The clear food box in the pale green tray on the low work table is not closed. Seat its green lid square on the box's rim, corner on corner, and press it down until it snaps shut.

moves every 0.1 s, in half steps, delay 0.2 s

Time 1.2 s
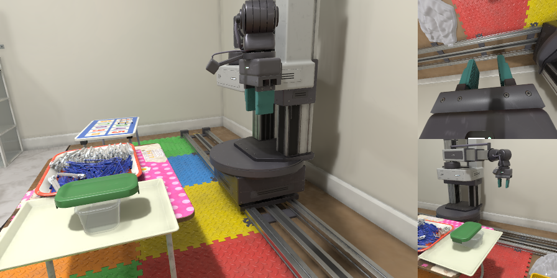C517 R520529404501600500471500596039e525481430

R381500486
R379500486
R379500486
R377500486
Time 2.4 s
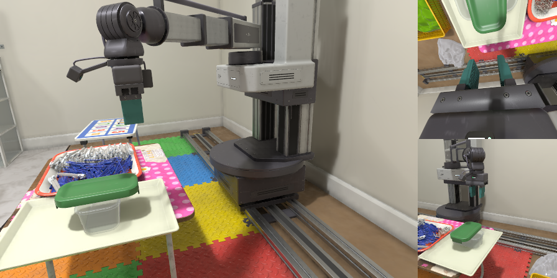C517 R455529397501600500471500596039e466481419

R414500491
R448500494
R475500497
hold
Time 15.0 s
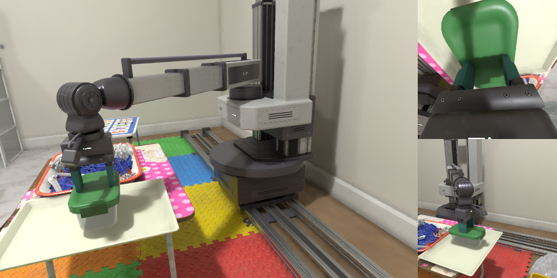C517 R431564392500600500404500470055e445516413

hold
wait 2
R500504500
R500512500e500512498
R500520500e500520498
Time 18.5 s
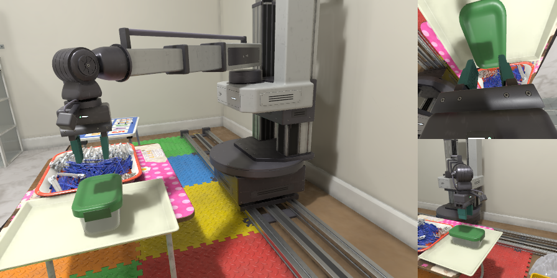C517 R431548393500600500404500470042e445500414

R517500523500500500540
R526500538500500500540
R530500545500500500540
R532500548500500500540
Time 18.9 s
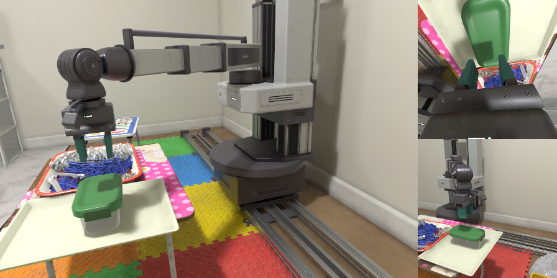C517 R433549395500600500404500470042e447500416

R532500548500500500537
R526500539
R520500529
R511500516
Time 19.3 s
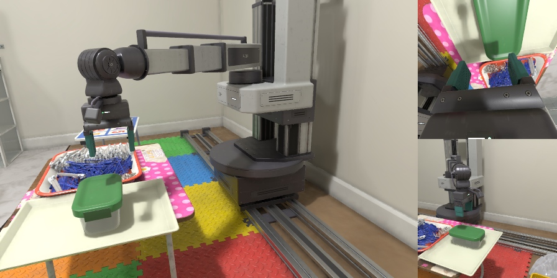C517 R439549404500600500404500470075e452500425

hold
hold
hold
hold
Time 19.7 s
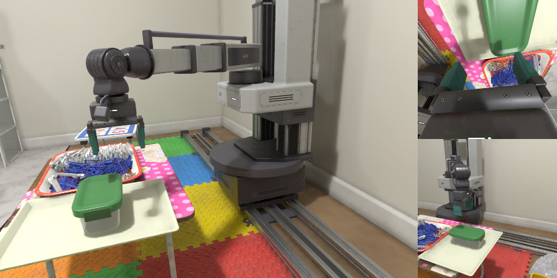C517 R441549408500600500404500470094e455500429

hold
hold
hold
hold
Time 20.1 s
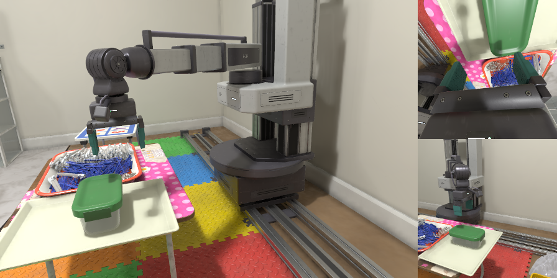C517 R441549408500600500404500470094e455500429

hold
hold
hold
hold
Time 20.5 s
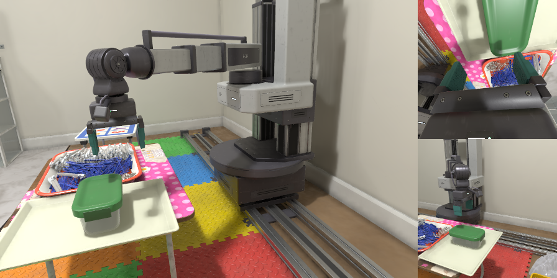C517 R441549408500600500404500470094e455500429

done
